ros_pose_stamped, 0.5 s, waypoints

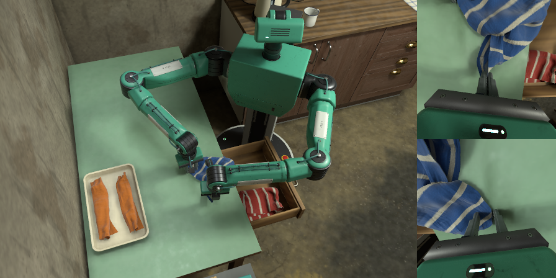R 523 -187 814, -6 5 -100, 67 -74 -8, 33. L 629 -43 849, -14 -7 -99, -46 89 0, 2. Base. Camera 1273 153 2139, -57 -20 -80, -36 93 2
right_pose: {position: {x: 0.5228, y: -0.1871, z: 0.8141}, orientation: {x: -0.933, y: -0.357, z: 0.018, w: 0.035}}
right_gripper: {position: 0.0326}
left_pose: {position: {x: 0.6286, y: -0.0426, z: 0.8489}, orientation: {x: 0.233, y: -0.969, z: 0.020, w: 0.076}}
left_gripper: {position: 0.0019}
base: {forward: 0.0000, left: 0.0000, turn_left: 0.000}

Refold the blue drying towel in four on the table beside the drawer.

right_pose: {position: {x: 0.5196, y: -0.1842, z: 0.8108}, orientation: {x: -0.933, y: -0.356, z: 0.023, w: 0.044}}
right_gripper: {position: 0.0202}
left_pose: {position: {x: 0.6287, y: -0.0428, z: 0.8488}, orientation: {x: 0.234, y: -0.969, z: 0.020, w: 0.076}}
left_gripper: {position: 0.0034}
